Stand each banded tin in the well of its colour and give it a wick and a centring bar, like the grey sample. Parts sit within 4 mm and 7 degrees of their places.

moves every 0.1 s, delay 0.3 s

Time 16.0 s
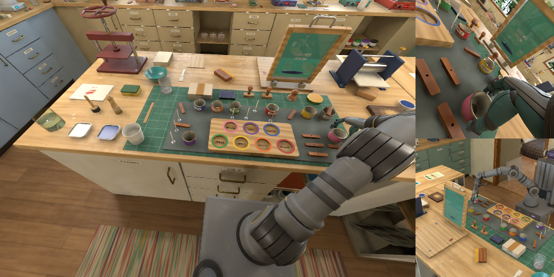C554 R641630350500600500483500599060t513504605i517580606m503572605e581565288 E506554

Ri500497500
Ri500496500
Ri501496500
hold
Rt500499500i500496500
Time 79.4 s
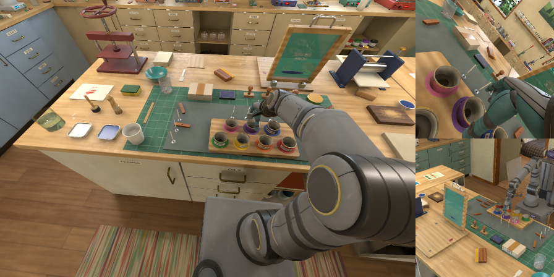C554 R548619361500600500497500600060t513491604i514588604m505539572e543543262 E506554

R501499501t500505501i500491501
R501497501t500511501i500485501m500500499
R501495501t500512501i500486501
R500493501t500513500i500488500
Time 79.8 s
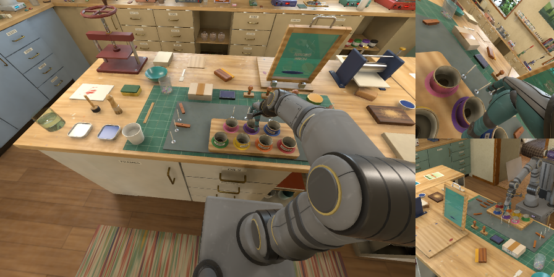C554 R548619361500600500497500600060t513490603i513588604m505536563e543543262 E506554

R500491503t500512500i500488500
R500490505t500512500i500488500
R500490508t500512500i500488500
R500491511t500510500i500489500
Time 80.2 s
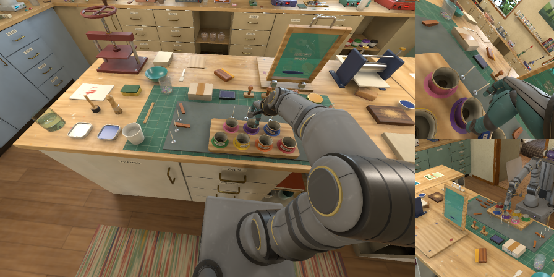C554 R548618361500600500497500600037t513504605i513570605m505536563e543543262 E506554

R499492514t500509500i500495500
R499493517t500506500
R499494518t500502499i500495499m500500499
R500496519t500501500i500498500m500501500
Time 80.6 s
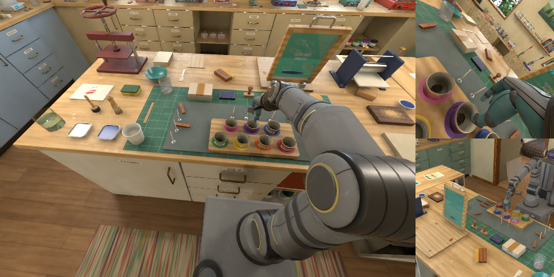C554 R548614364500600500497500600016t513517605i513556606m505536563e543543263 E506554

R500497519m500501500
R499498518t500504499i500498499m500500499
R499499517t500502500i499500500m500499500
R499499515t500502500i500499500
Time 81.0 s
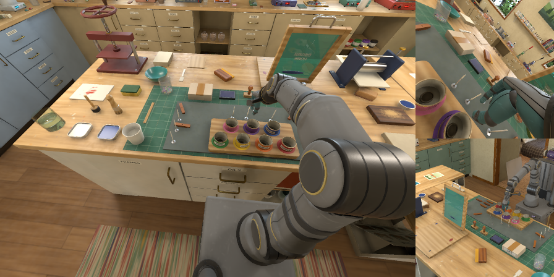C554 R548612370500600500497500600011t513521604i513553605m505537562e543544268 E506554

R499500514t500503500i500497500m500500499
R500501512t500501500i500501500m500501500
R500503511t500501500m500500501
R500504509m500500501
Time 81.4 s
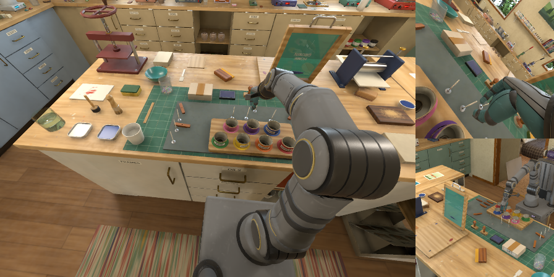C554 R547612375500600500497500600008t513524604i513552605m505536562e543545274 E506554

R500504507
R500505505
R500505503
R501504501
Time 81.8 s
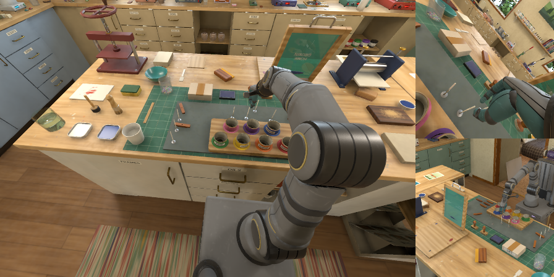C554 R547613379500600500497500600008t513525604i513553605m505537562e542546277 E506554

R501503500
hold
hold
hold
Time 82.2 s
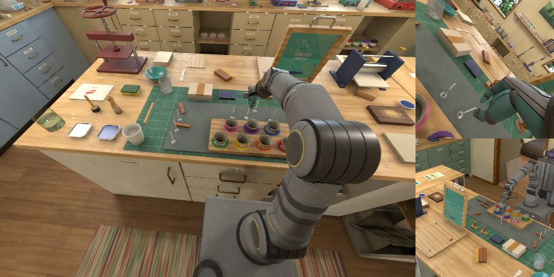C554 R547615380500600500497500600008t513525604i513553605m505537562e542546279 E506554

R500504500
R500508500
R500514500
R501517500
R501515500
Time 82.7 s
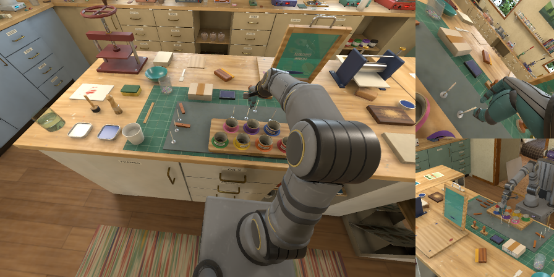C554 R547615380500600500497500600008t513525604i513553605m505537562e542546279 E506554

R501511500
R501506500
R501503500
hold
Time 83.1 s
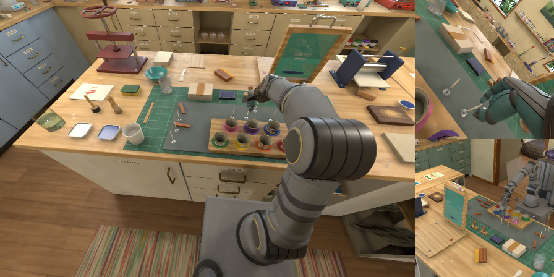C554 R547620380500600500497500600008t513525604i513553605m505537562e543547280 E506554

R500500500
hold
hold
hold
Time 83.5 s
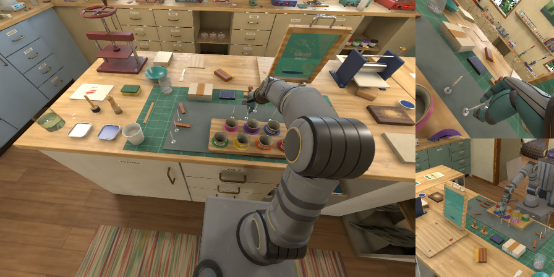C554 R547622380500600500497500600008t513525604i513553605m505537562e543547281 E506554

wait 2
R501500500
Rt500502500i500498500
Rt499504500i500496500
Rt499504500i500496500
Rt499504500i500495500
Rt500504500i500495500
Rt500504500i500495500
Rt500504500i500495500
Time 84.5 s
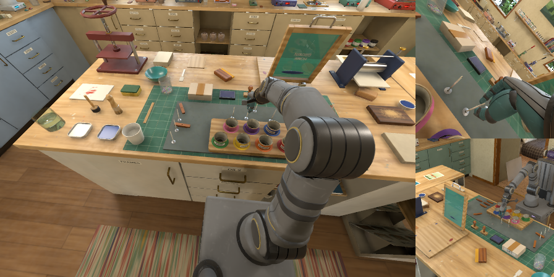C554 R547622380500600500497500600003t513528604i513550605m505537562e543547281 E506554

Rt500504500i501496499
Rt500501499i500498499
Rm500500499
hold
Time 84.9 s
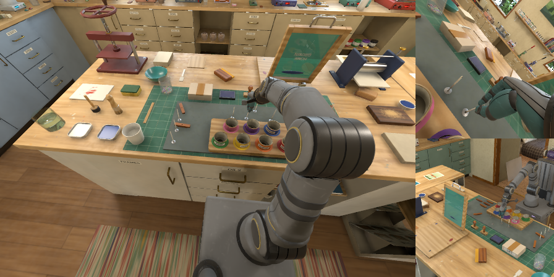C554 R547622380500600500497500600000t512532604i514546606m505537562e543547281 E506554

Rt501501500
Rm500500499
hold
hold
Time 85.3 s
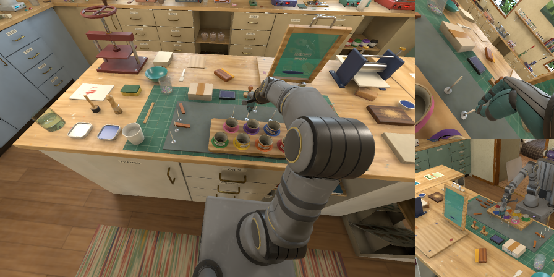C554 R547622380500600500497500600000t512532604i514545605m505537562e543547281 E506554

R501499500
R501498500
R501497500
hold
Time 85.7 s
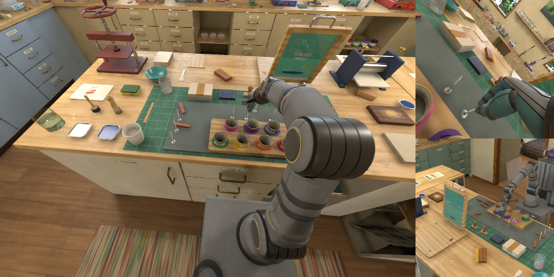C554 R547622380500600500497500600000t513532604i514545605m505537561e543547281 E506554

Rt500501500
hold
hold
R500501500
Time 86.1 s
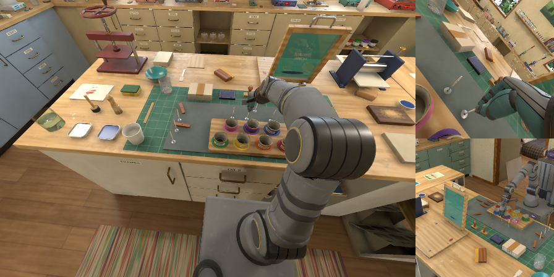C554 R547621380500600500497500600000t513532604i514545605m505537561e543547281 E506554

R500502500
Rt500501500
Rt500499500i500501500
Rt500498500i500502500
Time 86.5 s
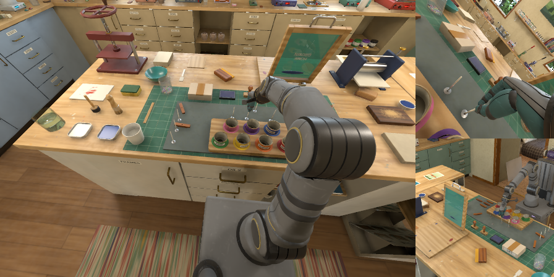C554 R547621380500600500497500600000t513532605i514545605m505537561e543547281 E506554

Rt500497500i500503500
Rt500495500i499505500
Rt500494500i499507500m500500501
Rt500496500i499506500
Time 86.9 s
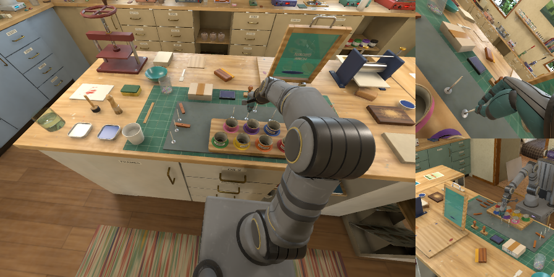C554 R547622380500600500497500600000t513531605i514545605m505537561e543547281 E506554

Rm500500501
hold
hold
hold
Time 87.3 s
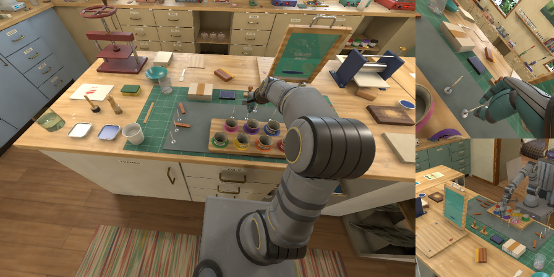C554 R547622379500600500497500600006t513526605i513551605m505537562e543547281 E506554

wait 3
R501500498
R502500496t500504500i500498500
Rt500506500i500496500
Rt500506500
Rt500505500i501496500
Rt500505500i501496500
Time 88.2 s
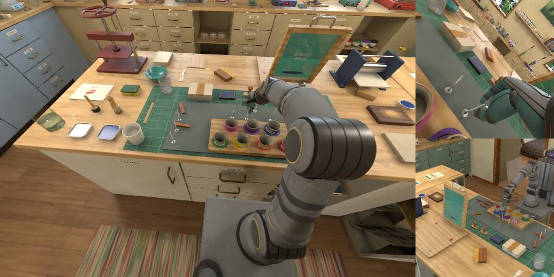C554 R547622379500600500497500600006t513526605i513553605m505537562e543547280 E506554

Rt500505500i501496500
Rt500504500i500496500
Rt500502499i500499499
Rt500501499m500500499
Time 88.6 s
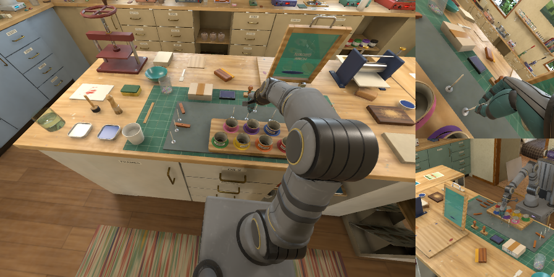C554 R547622378500600500497500600000t513533605i514548605m505537562e543547280 E506554

hold
Ri500499500
hold
R500499500
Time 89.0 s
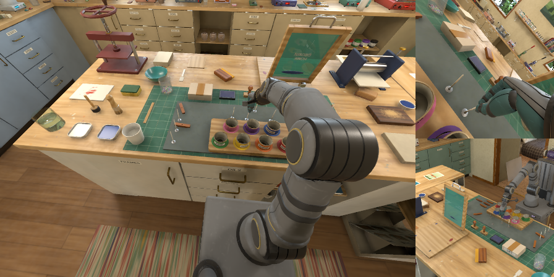C554 R547622378500600500497500600000t513534605i514547605m505537562e543547280 E506554

R500492500
R501483500
R501471498
R501462494
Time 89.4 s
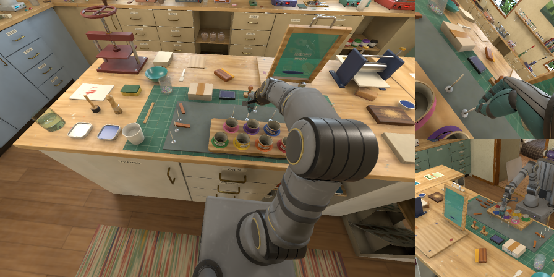C554 R547622378500600500497500600000t513534605i514547606m505537561e543547280 E506554

R502458482501500500500
R503461469
R504477459502500499500
R504494456
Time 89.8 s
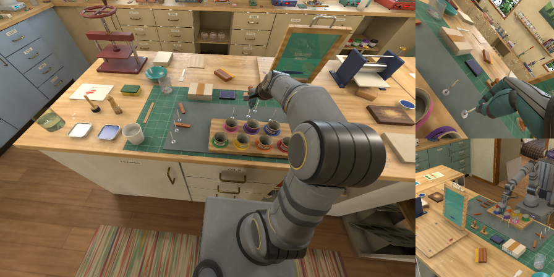C554 R547614378500600500497500600000t513534605i514547606m505537561e543546277 E506554

R503512465
R503522478
R502523490
R501519497
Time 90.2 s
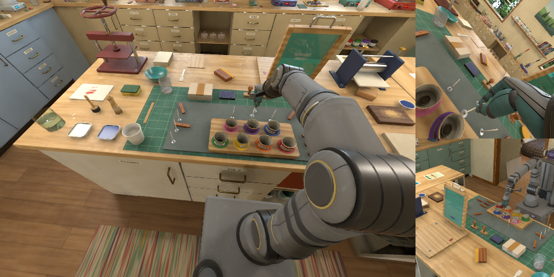C554 R548604366501600502497498600000t513534605i514547606m505537561e543543262 E506554

R501511499
hold
hold
hold
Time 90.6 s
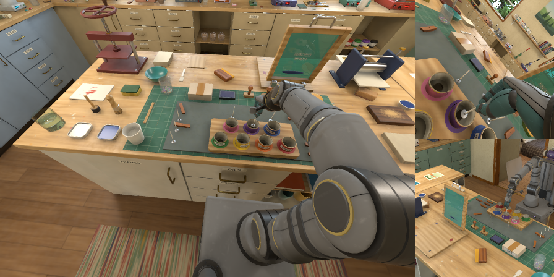C554 R549611360501600502497498600000t513534605i514547606m505537561e543543258 E506554

hold
hold
hold
R501500501502500501500
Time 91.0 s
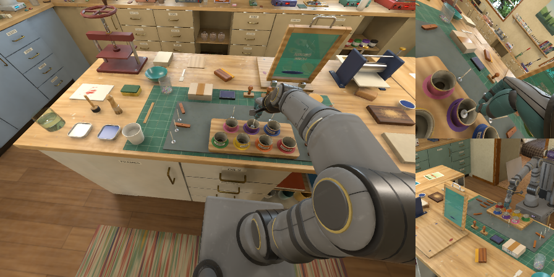C554 R549613360501600502497498600000t513534605i514547606m505537561e543543258 E506554

R501500501504500502500
R501502500504500502500
R501505500503500501500
R501508500
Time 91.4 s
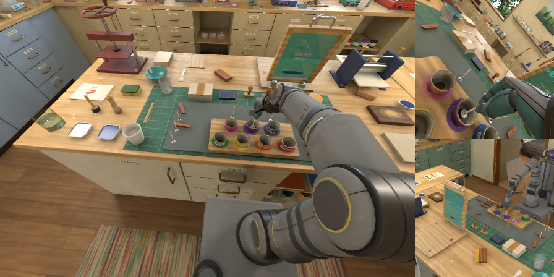C554 R549613360501600503497497600000t513534605i514547606m505537561e543543258 E506554

R501510501
R500510501
R500509501
R500507500
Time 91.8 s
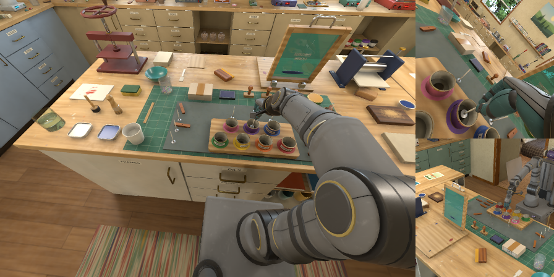C554 R549614360499600507497493600000t513534605i514547606m505537561e544543258 E506554

R501505500
R501503500
hold
hold
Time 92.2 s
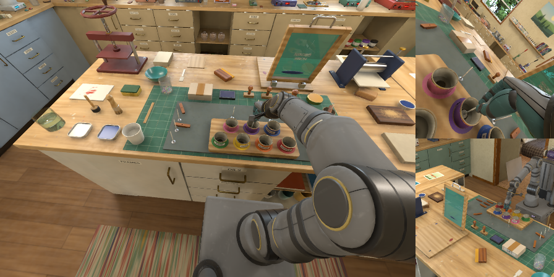C554 R549617360499600507497493600000t513534605i514547606m505537561e544543259 E506554

hold
Rt500501500
R500499501t500501500i500499500
Rt500499500i500501500
Ri500502500
R501498500t500498500i500503500
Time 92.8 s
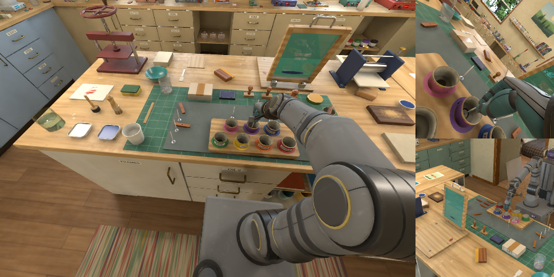C554 R549618360499600507497493600000t512534605i514547606m505537561e544543259 E506554

R501496500t500497500
R501490500t500492500i499506500m500500501
R500483501i499504500
R496474505
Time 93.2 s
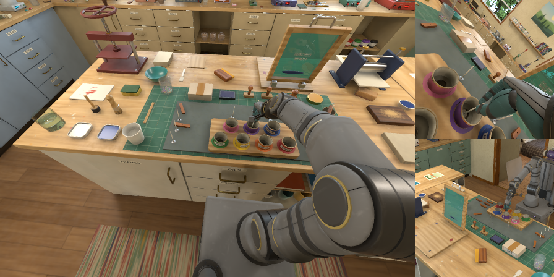C554 R549618360499600507497493600000t512532605i514549606m505537561e544543259 E506554

R490469512
R479477524498499500500
R470489535496499500500
R464503540495500500500
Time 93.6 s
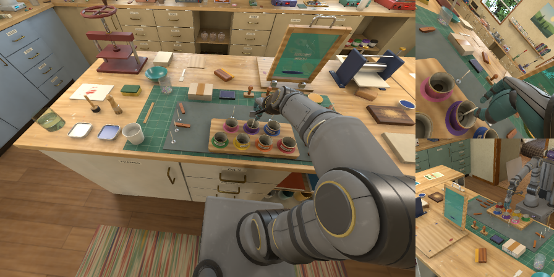C554 R548611361499600507497493600007t512525605i513553606m505537562e544543257 E506554

R464511539495500500500
R470515533
R477516526
R485515517
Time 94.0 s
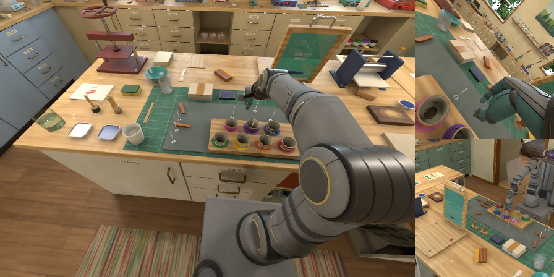C554 R538608372500600502496498600008t512525605i513553606m505537562e542543266 E506554

R491513509
R496508504
hold
hold
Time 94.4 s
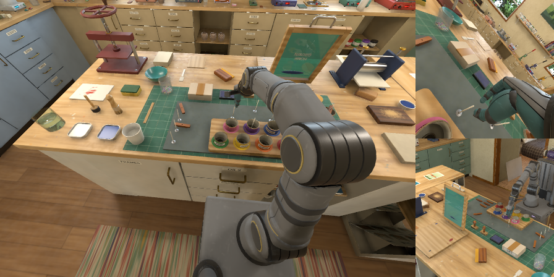C554 R530613380500600500496500600008t512525605i513553606m505537562e540546278 E506554

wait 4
R501499500
hold
hold
R502504500
R502508500
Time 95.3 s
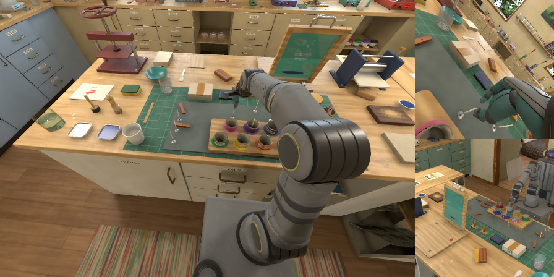C554 R529615381500600500496500600008t512525605i513553606m505537562e540547279 E506554

R502514500
R501517500
R501516500
R500512500
hold
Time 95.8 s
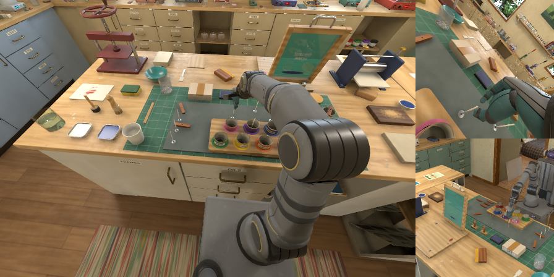C554 R530617380500600500496500600008t512525605i513553606m505537562e540547280 E506554

hold
hold
R501500500
hold
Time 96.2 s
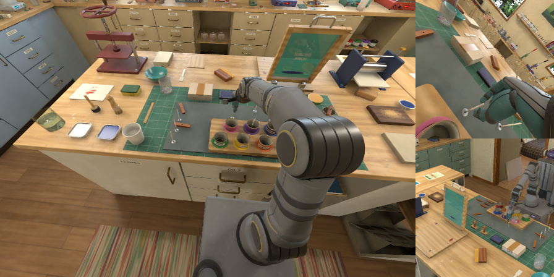C554 R530622380500600500496500600008t512525605i513553606m505537562e539547281 E506554

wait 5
R501500500t500504500i500496500
Rt500506500i500494500
Ri501494500
Rt500505500i501494500
Rt500505500i501494500
Rt500505500i500495499
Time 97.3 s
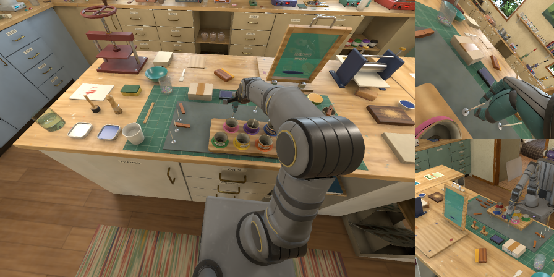C554 R530622380500600500496500600004t512528605i513551606m505537562e540547281 E506554

Rt500502499
Ri500498499
Rt500503499i500499500m500500499
Rt501504500
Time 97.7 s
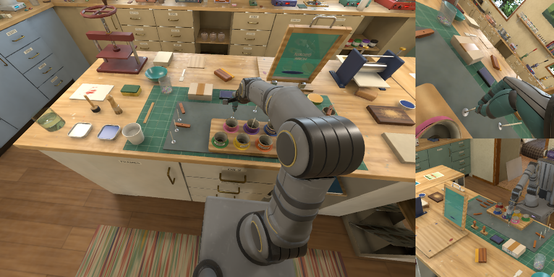C554 R530622380500600500496500600000t512533605i514545606m505537562e540547281 E506554

Ri500499500
Rt501505499
hold
Ri500498499
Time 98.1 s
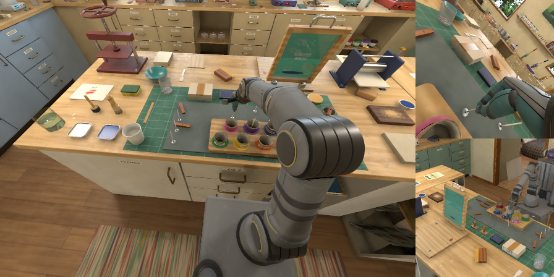C554 R530622380500600500496500600000t512533605i514542605m505537562e540547281 E506554

hold
hold
hold
Rt500502499
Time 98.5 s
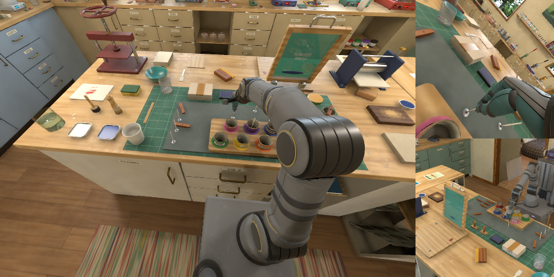C554 R530622380500600500496500600000t512534605i514543606m505537561e540547281 E506554

Rt500499500i500501500
Rt500494500i499507500m500500501
Rt501491500i499509500
Ri499508500
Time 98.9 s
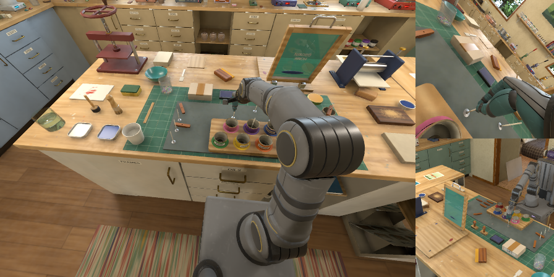C554 R530622380500600500496500600000t512534605i514544605m505537561e540547281 E506554

hold
hold
hold
hold
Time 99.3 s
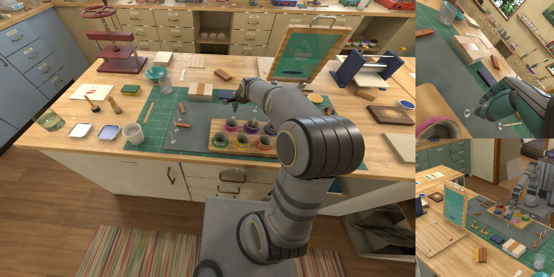C554 R530622380500600500496500600005t513527605i513551605m505537562e540547281 E506554

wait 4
R504499500
R506499500
hold
hold
R501500501
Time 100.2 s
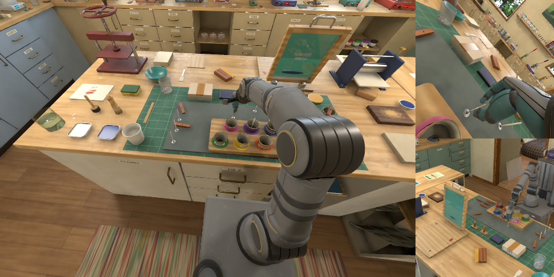C554 R530622380500600500496500600007t513525605i513553605m505537562e540547281 E506554

hold
hold
hold
hold
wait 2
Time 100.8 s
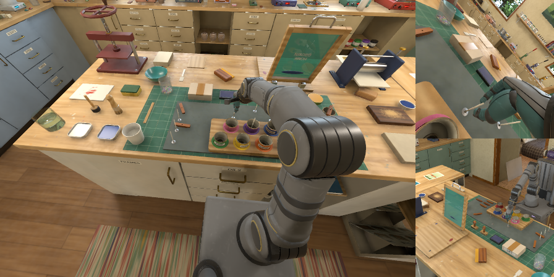C554 R531622381500600500496500600007t513525605i513553605m505537562e540547281 E506554

Rt499504500i500497500
Rt500506500i501495500
Rt500506500i501495500
Rt500506500i501495500
Rt500506500i500495500
Rt500506500i500495500
Rt500502499i500498499
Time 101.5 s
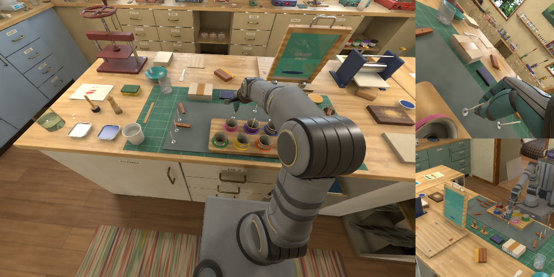C554 R531622381500600500496500600000t513530605i514548606m505537562e540547281 E506554

Rm500500499
hold
Ri500500499
hold
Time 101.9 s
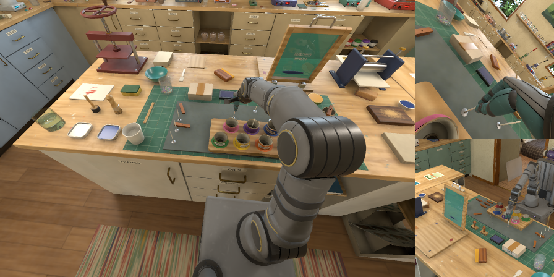C554 R531622381500600500496500600000t513533605i514546606m505537562e540547281 E506554

hold
R500499500
hold
R500498500
R501498500
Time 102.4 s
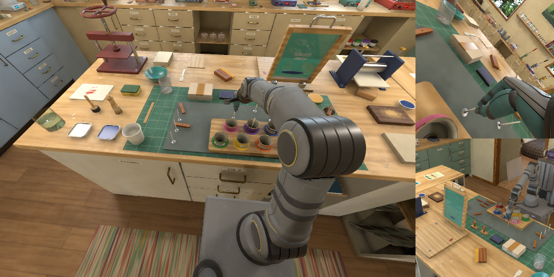C554 R531622381500600500496500600000t512532605i514544606m505537561e540547281 E506554

R501498500
hold
hold
hold
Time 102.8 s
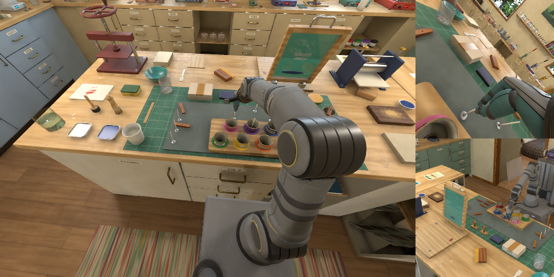C554 R531621380500600500496500600000t512532605i514544606m505537561e540547281 E506554

R501501500
R501502500t501502499
Rt500501500
Rt500499500
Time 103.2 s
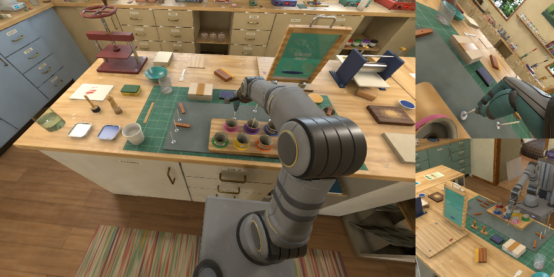C554 R531621380500600500496500600000t512532605i514544606m505537561e540547281 E506554

Rt500499500i500502501
Rt500499500i499503501
R500500500t500498500i499504501
Rt500495500i499507500
